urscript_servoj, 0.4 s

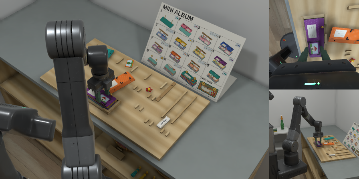R joints -25 31 100 0 49 134, 466 118 72, 0 0 -100, 94 -33 0, 41. Torso joints 415. Camera -380 -340 1145, 63 24 -74, 35 -94 0
servoj([-0.4359, 0.5382, 1.7510, 0.0026, 0.8491, 2.3436])
rq_move(160)
set_torso([0.415])

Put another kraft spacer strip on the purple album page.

servoj([-0.3761, 0.4817, 1.6888, 0.0029, 0.9680, 2.1338])
rq_move(201)
